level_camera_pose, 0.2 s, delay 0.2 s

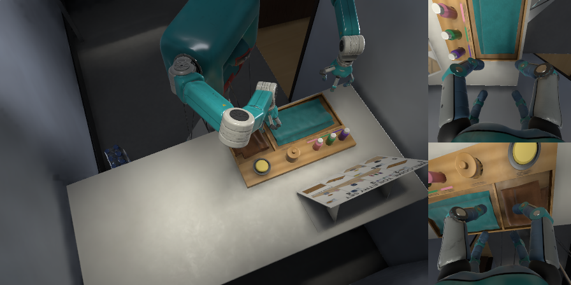R 155 1166 651, 12 99 -7, -80 14 58, 60, tips 0 -37 123, 37 0 123, 0 37 123, -37 0 123. L 440 1105 809, 0 100 0, -92 0 39, 69, tips 0 41 123, 41 0 123, 0 -41 123, -42 0 123. Base. Camera 1355, -6 90 44, 100 6 0
R539792413512599493420514558060t500500500i500500500m500500500r500500500 L610776452500600500408500539069t500500500i500500500m500500500r500500500 B500500500

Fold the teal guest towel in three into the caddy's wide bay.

R534782392505600497413506549060 L610776452500600500408500539070
